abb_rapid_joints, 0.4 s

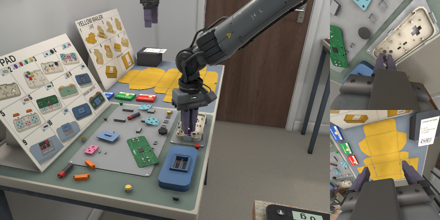R joints -9 -7 13 111 -25 -102 10, 370 -268 257, 0 0 -100, 0 -100 0, 94. L joints -39 13 -14 95 -1 -54 -36, 114 227 40, 0 0 -100, -82 -57 0, 13. Torso joints 743. Base. Camera 9 964 470, 21 -87 -45, -97 -24 0
T_ROB_R: MoveAbsJ [-8.5,-7.4,13.4,111.2,-25.2,-102.3,10.3], vmax, fine, tool0;
T_ROB_R: g_MoveTo 94.0;
T_ROB_L: MoveAbsJ [-39.2,12.8,-14.0,94.9,-1.1,-53.9,-35.5], vmax, fine, tool0;
T_ROB_L: g_MoveTo 12.9;
Set_torso [743.1];
Set_base [0.0,0.0,0.0];

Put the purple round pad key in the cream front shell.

T_ROB_L: MoveAbsJ [-38.7,12.6,-14.1,93.9,-1.0,-53.4,-35.5], vmax, fine, tool0;
T_ROB_L: g_MoveTo 10.2;
